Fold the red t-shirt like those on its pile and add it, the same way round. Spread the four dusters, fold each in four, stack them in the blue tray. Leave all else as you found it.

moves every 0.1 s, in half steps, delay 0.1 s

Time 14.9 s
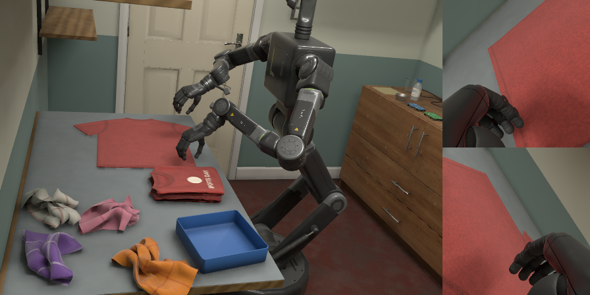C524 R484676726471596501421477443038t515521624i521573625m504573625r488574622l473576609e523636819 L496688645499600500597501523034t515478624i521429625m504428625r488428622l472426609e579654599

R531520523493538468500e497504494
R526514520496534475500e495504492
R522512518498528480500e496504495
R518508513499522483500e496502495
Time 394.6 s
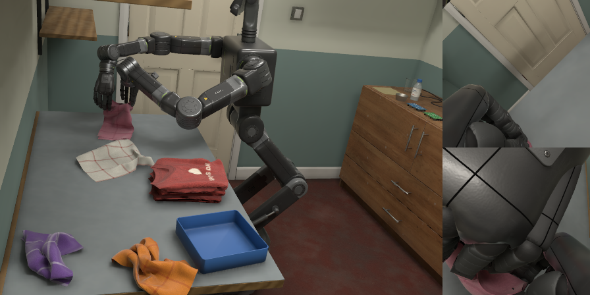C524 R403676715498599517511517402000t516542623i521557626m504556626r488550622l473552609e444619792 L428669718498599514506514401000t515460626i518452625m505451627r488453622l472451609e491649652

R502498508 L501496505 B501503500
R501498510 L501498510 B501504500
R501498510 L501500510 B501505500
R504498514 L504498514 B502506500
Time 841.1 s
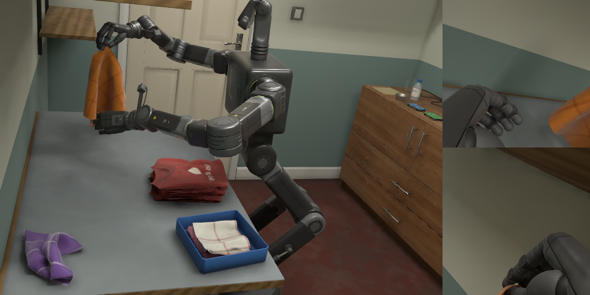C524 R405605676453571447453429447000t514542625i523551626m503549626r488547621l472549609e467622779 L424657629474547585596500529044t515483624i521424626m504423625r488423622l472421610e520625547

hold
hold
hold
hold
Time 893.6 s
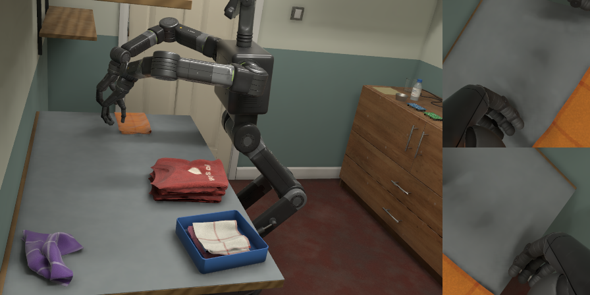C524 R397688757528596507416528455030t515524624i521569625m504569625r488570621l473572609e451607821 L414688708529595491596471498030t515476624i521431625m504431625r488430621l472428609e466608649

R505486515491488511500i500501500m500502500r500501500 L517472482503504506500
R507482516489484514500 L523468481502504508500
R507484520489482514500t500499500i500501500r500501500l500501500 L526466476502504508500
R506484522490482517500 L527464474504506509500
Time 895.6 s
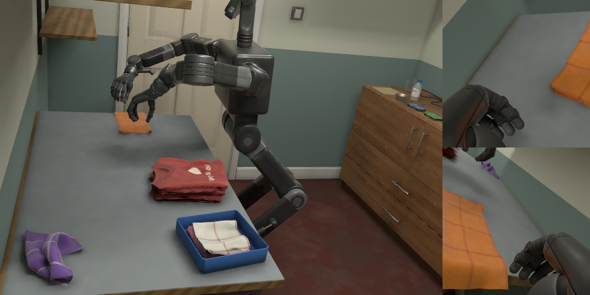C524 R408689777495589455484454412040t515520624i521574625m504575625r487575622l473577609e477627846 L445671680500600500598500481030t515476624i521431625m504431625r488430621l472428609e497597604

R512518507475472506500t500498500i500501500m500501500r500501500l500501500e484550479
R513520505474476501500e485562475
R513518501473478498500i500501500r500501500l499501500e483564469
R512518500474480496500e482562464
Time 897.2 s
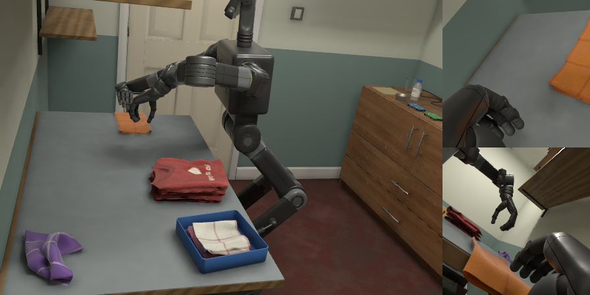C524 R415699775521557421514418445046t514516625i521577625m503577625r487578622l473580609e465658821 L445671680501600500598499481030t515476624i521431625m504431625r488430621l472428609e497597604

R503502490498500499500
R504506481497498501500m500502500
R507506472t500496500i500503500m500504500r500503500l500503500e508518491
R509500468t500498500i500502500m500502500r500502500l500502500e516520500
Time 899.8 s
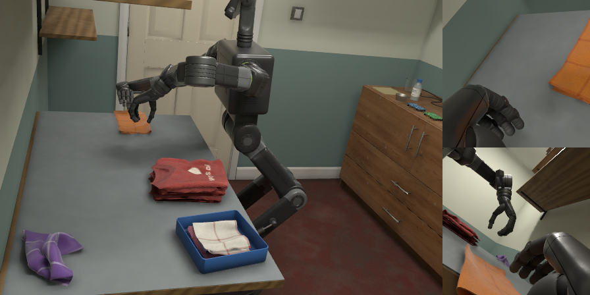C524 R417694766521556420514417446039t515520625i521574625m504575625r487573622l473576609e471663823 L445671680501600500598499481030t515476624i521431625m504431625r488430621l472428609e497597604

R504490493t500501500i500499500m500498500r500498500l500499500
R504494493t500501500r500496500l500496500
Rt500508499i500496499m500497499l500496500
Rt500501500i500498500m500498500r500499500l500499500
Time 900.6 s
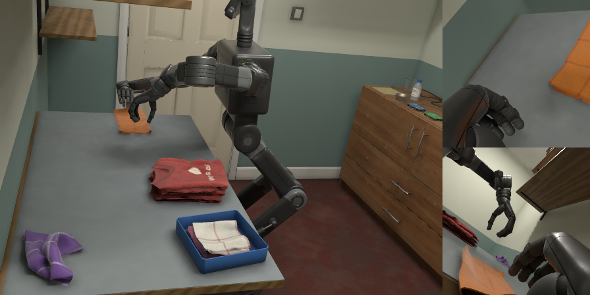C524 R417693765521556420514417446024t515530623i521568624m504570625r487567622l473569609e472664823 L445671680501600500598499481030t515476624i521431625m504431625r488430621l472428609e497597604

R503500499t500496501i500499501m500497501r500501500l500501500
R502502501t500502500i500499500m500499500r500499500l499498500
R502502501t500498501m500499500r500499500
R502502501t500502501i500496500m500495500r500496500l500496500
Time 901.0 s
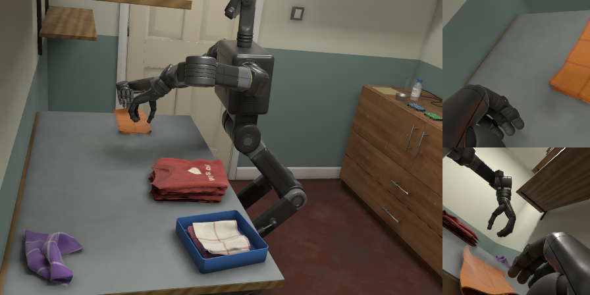C524 R417694765521556420514417446024t515529624i521568625m504568625r487567622l472568609e472664823 L445671680501600500598499481030t515476624i521431625m504431625r488430621l472428609e497597604

R501502503t500502500i500497500m500495500
R501504503t500504500i500496500m500495500r500495500l500494500
R501502503t500504500i500496500m500495500r500495500l500495500
R502502501m500495500r500495500l500495500
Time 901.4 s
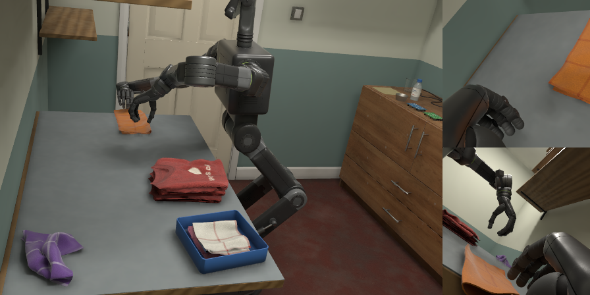C524 R417695766521556420514417446017t515531624i521564625m504563625r487562622l472563609e472664822 L445671680501600500598499481030t515476624i521431625m504431625r488430621l472428609e497597604

R502502501t500504500i500496500m500495500r500495500l500494500
R502504501t500504500i500496500m500495500r500495500l500494500
R501502503t499504500i500496500m500495500r500495500l500494500
R501502503t499504500i500496500m500495500r500495500l500494500
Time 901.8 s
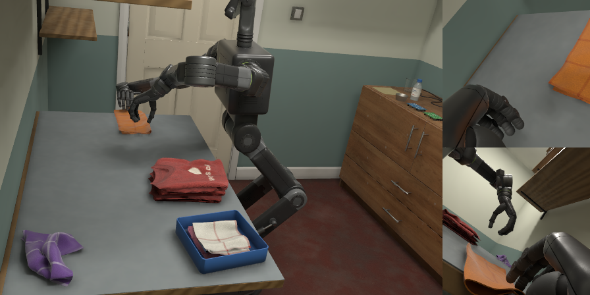C524 R417696766521556420514417446007t516536624i521559625m504557625r487556622l473556609e471665822 L445671680501600500598499481030t515476624i521431625m504431625r488430621l472428609e497597604

Rt500504500i500496500m500495500r500495500l500494500
Rt500505500i500496500m500495500r500495500l500495500
Rt500505500i500495500m500494500r500495500
Rt500507500i500494500m500493499
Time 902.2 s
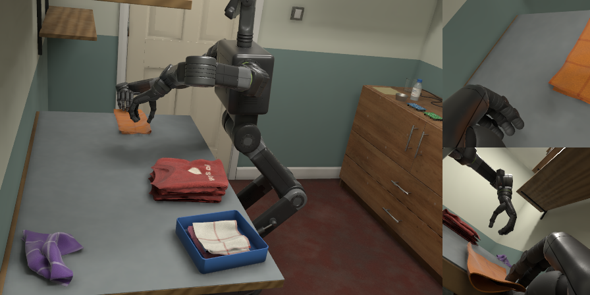C524 R417696767521556420514417446002t515538625i521555626m504553627r487549622l472549610e471665821 L445671680501600500598499481030t515476624i521431625m504431625r488430621l472428609e497597604

Rt500504499i500494499
Ri500492498m500497498
Rt501514496m500493497
Rt502523492i499490496m501491495
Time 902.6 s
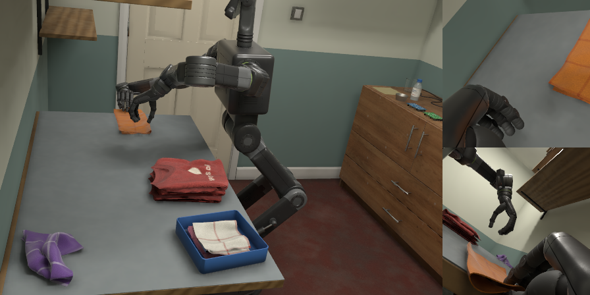C524 R417696767521556420514417446001t514536626i522552626m503552627r487547622l472549610e471665821 L445671680501600500598499481030t515476624i521431625m504431625r488430621l472428609e497597604

Rt503529490i498488495m501489495
Rt503529489
hold
hold
R501492498506498501500
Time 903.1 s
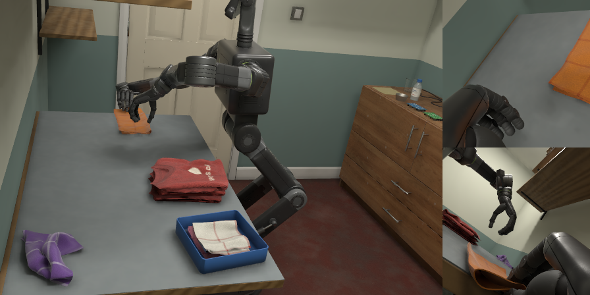C524 R417696767521556420514417446000t514537626i520552626m503553628r487548622l472549610e471665821 L445671680501600500598499481030t515476624i521431625m504431625r488430621l472428609e497597604

R502482497512498503500
R503474495514498504500
R505472491514498504500
R503470490516498505500
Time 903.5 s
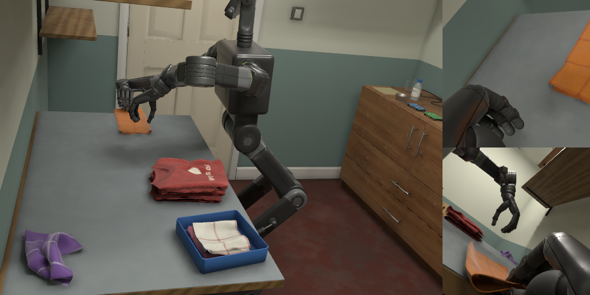C524 R417693766521562424516421440000t514538626i520552626m503552628r487547622l473549610e472662825 L445671680501600500598499481030t515476624i521431625m504431625r488430621l472428609e497597604

R504470489518498506500
R504470489518500506500
R505472487519500507500
R506472485519500507500
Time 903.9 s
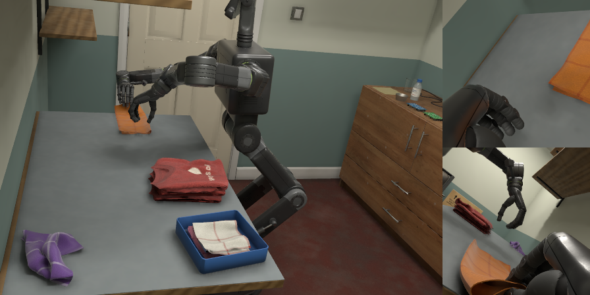C524 R418688764519572433519430431000t514538626i520552626m503552628r487547622l473549610e473657830 L445671680501600500598499481030t515476624i521431625m504431625r488430621l472428609e497597604

R507472483519500507500
R508472482522500506500
R508472479522500506500e495470516
R508474479523500509500
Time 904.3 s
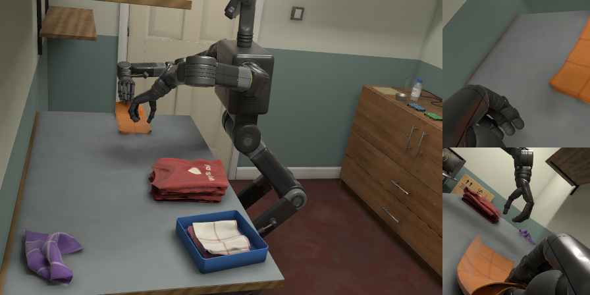C524 R419683761516582445523442421000t514538626i520552626m503552628r487547622l473549610e472652833 L445671680501600500598499481030t515476624i521431625m504431625r488430621l472428609e497597604

R509476477524500507500
R509476477524500507500
R510474476524500507500
R510476476524500507500
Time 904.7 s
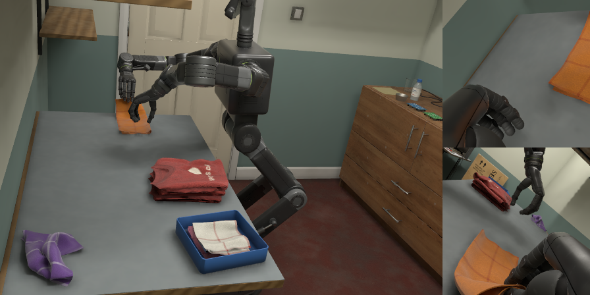C524 R420679758512591459525458413000t514538626i520552626m503552628r487547622l473549610e470648834 L445671680501600500598499481030t515476624i521431625m504431625r488430621l472428609e497597604

R509478473524500507500
R511480474524500507500
R512480472524500507500
R510482471525500508500
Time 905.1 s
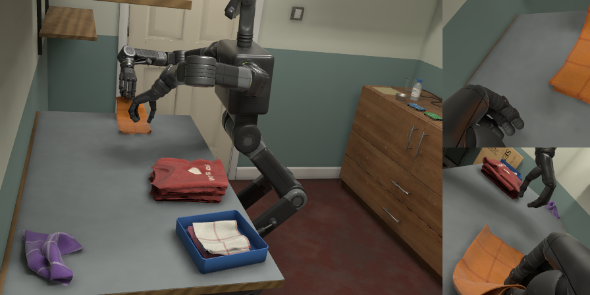C524 R421676753508597475527474407000t514538626i520552626m503552628r487547622l473549610e467644833 L445671680501600500598499481030t515476624i521431625m504431625r488430621l472428609e497597604

R511484469525500508500
R511488469524500507500
R512490468523500509500
R512492468523500509500
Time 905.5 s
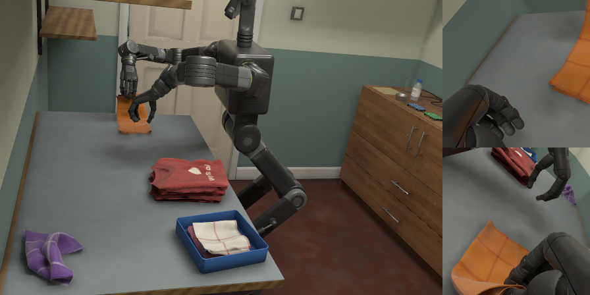C524 R422674749503599490527490404000t514538626i520552626m503552628r487547622l473549610e463642830 L445671679501600500598499481030t515476624i521431625m504431625r488430621l472428609e497597604

R513492466522500506500
R513492466522500506500
R513492466522500506500
R513494466521500508500
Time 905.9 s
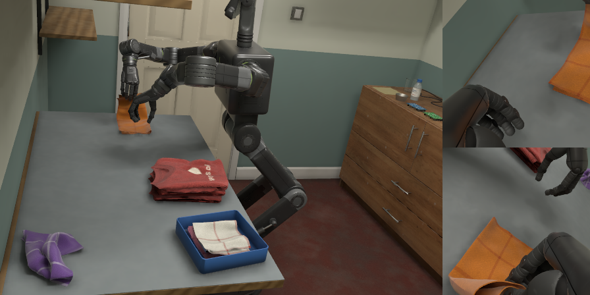C524 R424673743499600506527507404000t514538626i520552626m503552628r487547622l473549610e457641823 L445671679501600500598499481030t515476624i521431625m504431625r488430621l472428609e497597604

R513496466519500507500e471486462
R514500464518500506500
R512504463516500505500
R513512461516500505500
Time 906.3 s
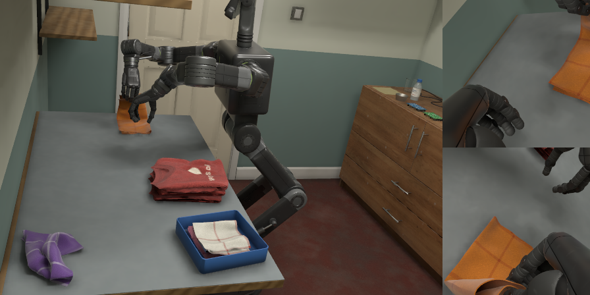C524 R426672735494597522527523406000t514538626i520552626m503552628r487547622l473549610e449639813 L445671679501600500598499481030t515476624i521431625m504431625r488430621l472428609e497597604

R514516464514500504500
R513518466511500504500
R512518468511500504500
R508510479
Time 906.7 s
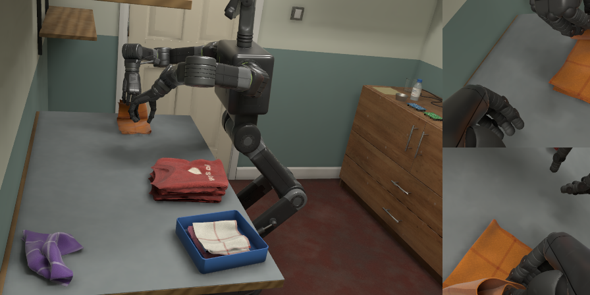C524 R428676728491595531526532409000t514538626i520552626m503552628r487547622l473549610e446639804 L445671679501600500598499481030t515476624i521431625m504431625r488430621l472428609e497597604

hold
hold
hold
hold
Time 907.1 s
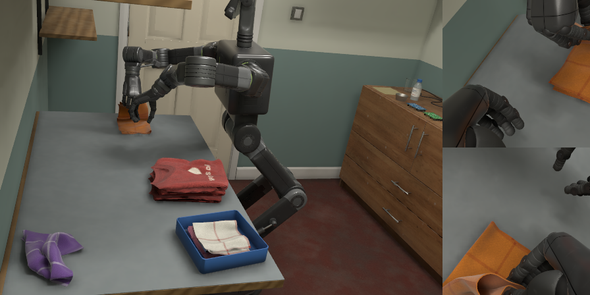C524 R429677726491594533526534410000t514538626i520552626m503552628r487547622l473549610e445639803 L445671679501600500598499481030t515476624i521431625m504431625r488430621l472428609e497597604

hold
R502500504
hold
hold
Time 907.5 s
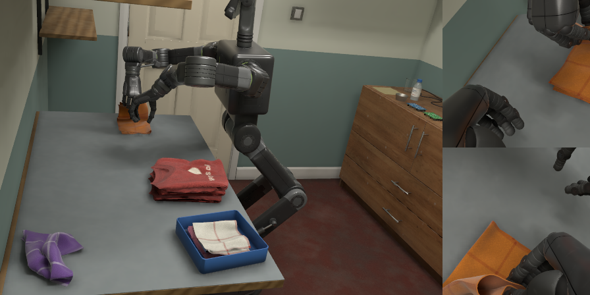C524 R429677727491594533526534410000t514538626i520552626m503552628r487547622l473549610e446640804 L445671679501600500598499481030t515476624i521431625m504431625r488430621l472428609e497597604

hold
R503502495502500501500
R504506489504500500500
R506508482506500501500
R507510481
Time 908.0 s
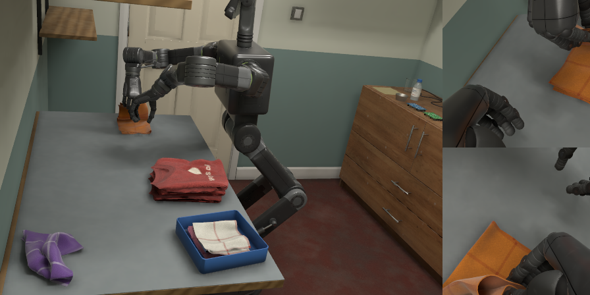C524 R429678726491593535526536410000t514538626i520552626m503552628r487547622l473549610e445640801 L445671679501600500598499481030t515476624i521431625m504431625r488430621l472428609e497597604

R508512482505500503500
R508514482505500503500
R508514479505500503500
R508516479506500501500
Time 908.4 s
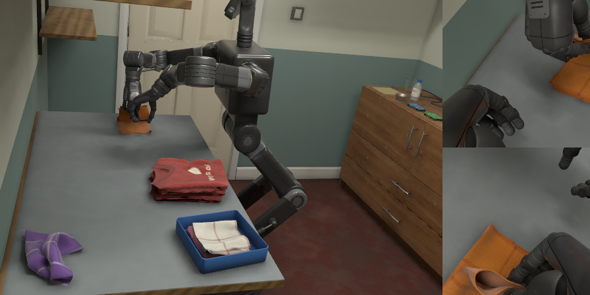C524 R430681722489592538525540412000t514538626i520552626m503552628r487547622l473549610e444641796 L445671679501600500598499481030t515476624i521431625m504431625r488430621l472428609e497597604

R509518480506500501500
R509518480505500503500
R508518482503500502500
R508518482503500502500
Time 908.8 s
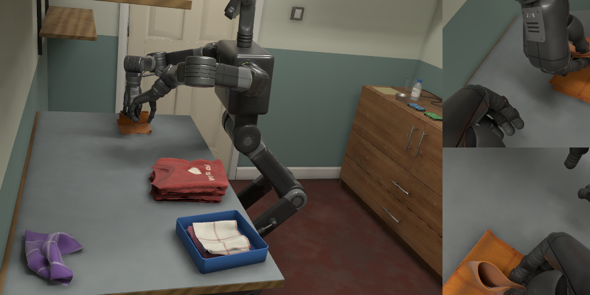C524 R431684718488590542525543413000t514538626i520552626m503552628r487547622l473549610e443642792 L445671679501600500598499481030t515476624i521431625m504431625r488430621l472428609e497597604

R507520483503500502500
R507518483
R506516485502500501500
R505514487
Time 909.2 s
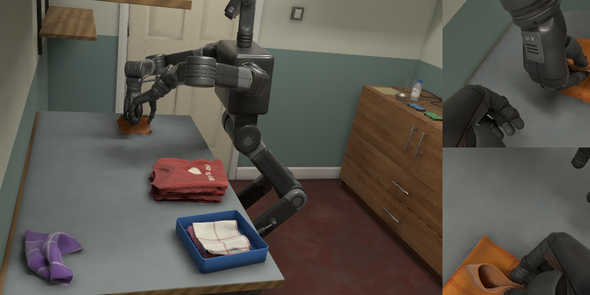C524 R433689714488589544524546414000t514538626i520552626m503552628r487547622l473549610e443644787 L445671679501600500598499481030t515476624i521431625m504431625r488430621l472428609e497597604

R504512489502500501500
R505510491
R503506495
hold
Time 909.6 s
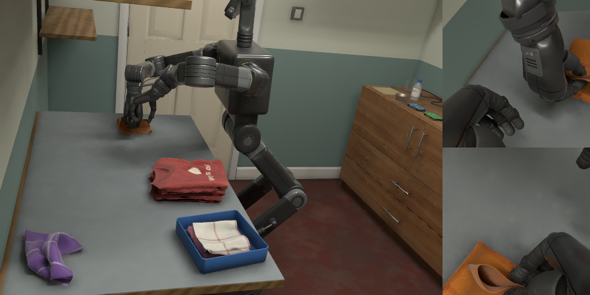C524 R433692712487588545524547415000t514538626i520552626m503552628r487547622l473549610e443645785 L445671679501600500598499481030t515476624i521431625m504431625r488430621l472428609e497597604

hold
hold
hold
L508498486
R502498501503500499500 L516496470499500502500
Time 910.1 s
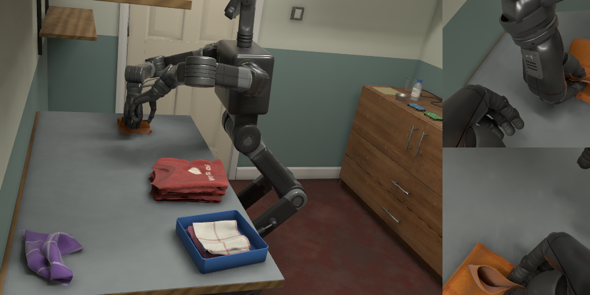C524 R433692711487588545524547415000t514538626i520552626m503552628r487547622l473549610e443645785 L446671679501600500598499481030t515476624i521431625m504431625r488430621l472428609e497597604

R503498499508500502500 L523494458
R504500498514500504500 L526494453
R503500499519500507500 L525494450e564500463
R503500499524500507500 L525494450
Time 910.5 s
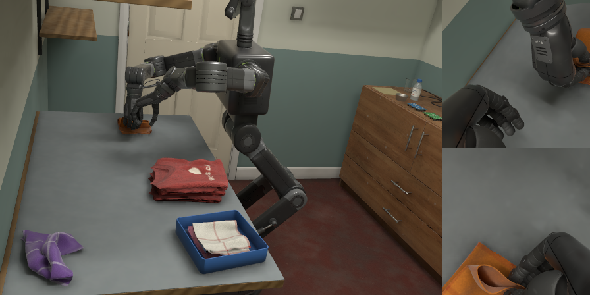C524 R434692711486585551523553418000t514538626i520552626m503552628r487547622l473549610e443644782 L450671670500600500598500481030t515476624i521431625m504431625r488430621l472428609e506598598

R503500499525500508500 L524496456
R503502499527498509500e496480451 L519496465
R503502499527500509500 L512496479
R503502499525500508500e497474454
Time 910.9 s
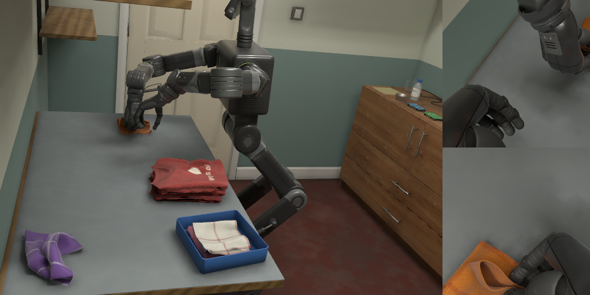C524 R434692711481571567519570431000t514538626i520552626m503552628r487547622l473549610e441641771 L454670661500600500598500481030t515476624i521431625m504431625r488430621l472428609e519600592

R502502501522500506500
R501500503519500504500e499476467
hold
R502498501503500502500
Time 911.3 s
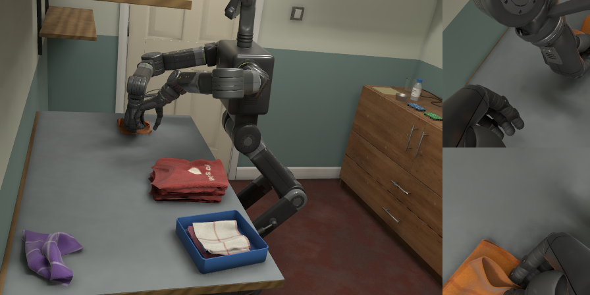C524 R434692711479561576517579441000t514538626i520552626m503552628r487547622l473549610e441636765 L454670661500600500598500481030t515476624i521431625m504431625r488430621l472428609e519599592

R503498502
hold
hold
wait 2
L500498504
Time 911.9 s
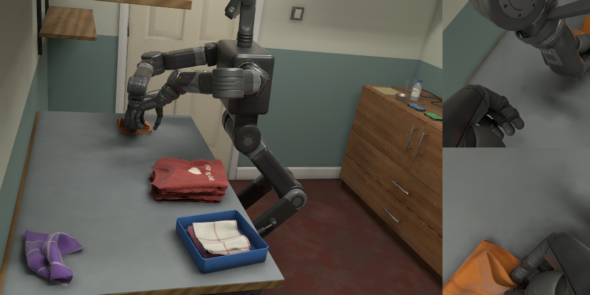C524 R434692711479561576517579441000t514538626i520552626m503552628r487547622l473549610e441636764 L454670661500600500598500481030t515476624i521431625m504431625r488430621l472428609e519600592

hold
hold
hold
R501496503t503524491i500489495m502491495r500501500l500501500
R500494504t502517494i500492497m502494496r500502500l500503500
